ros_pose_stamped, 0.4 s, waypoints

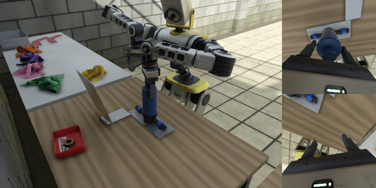R 305 -47 193, 0 0 -100, 59 -81 0, 82. L 402 166 177, 0 0 -100, -44 -90 0, 82. Base. Camera 929 794 644, -52 -69 -51, -79 62 -3
right_pose: {position: {x: 0.3047, y: -0.0474, z: 0.1932}, orientation: {x: -0.951, y: -0.309, z: 0.000, w: 0.001}}
right_gripper: {position: 0.0819}
left_pose: {position: {x: 0.4020, y: 0.1663, z: 0.1767}, orientation: {x: 0.974, y: -0.226, z: 0.002, w: 0.001}}
left_gripper: {position: 0.0818}
base: {forward: 0.0000, left: 0.0000, turn_left: 0.000}

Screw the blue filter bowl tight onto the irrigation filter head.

right_pose: {position: {x: 0.3047, y: -0.0472, z: 0.1936}, orientation: {x: -0.951, y: -0.309, z: 0.000, w: 0.001}}
left_pose: {position: {x: 0.4018, y: 0.1664, z: 0.1767}, orientation: {x: 0.975, y: 0.223, z: 0.001, w: 0.000}}
base: {forward: -0.0002, left: -0.0001, turn_left: 0.000}
